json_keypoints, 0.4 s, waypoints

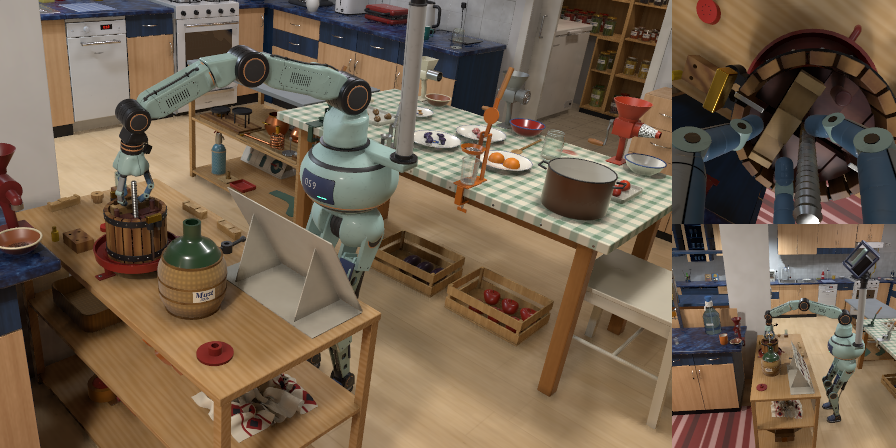R 668 -183 215, 0 -17 -99, 0 99 -17, 42, tips 0 -29 147, 25 15 147, -25 15 146. Base. Camera 1536 1377 1021, -67 -60 -44, -69 72 8
{"arm": {"points": [668.6, -162.6, 333.8, 668.4, -213.5, 220.7, 668.5, -151.9, 210.2], "thumb": [0.0, -29.2, 146.7], "index": [25.2, 14.8, 146.7], "middle": [-25.2, 14.9, 146.4]}, "base": [0.0, 0.0, 0.000]}

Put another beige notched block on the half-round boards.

{"arm": {"points": [664.4, -164.2, 408.4, 652.1, -218.7, 295.5, 669.9, -144.8, 284.0], "thumb": [0.0, -36.2, 146.7], "index": [31.2, 17.8, 146.7], "middle": [-31.2, 17.9, 146.4]}}
